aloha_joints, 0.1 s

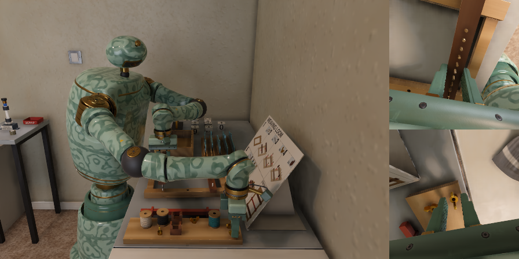R joints 82 40 -56 54 104 -115 38, 642 -407 44, 1 1 -100, 15 -99 -1, 24. L joints 91 -9 -86 104 121 -123 -100, 325 -113 86, 0 0 -100, -97 -26 0, 25. Torso joints 208. Base. Camera 678 -1132 602, -20 92 -32, 98 22 1
[1.587, -0.162, -1.504, 1.816, 2.111, -2.145, -1.752, 0.23, 1.429, 0.692, -0.976, 0.940, 1.807, -2.015, 0.662, 0.22, 0.208, 0.000, 0.000, 0.000]

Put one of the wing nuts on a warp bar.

[1.570, -0.157, -1.513, 1.820, 2.089, -2.139, -1.755, 0.00, 1.409, 0.688, -0.974, 0.933, 1.782, -1.980, 0.639, 0.22, 0.208, 0.000, 0.000, 0.000]
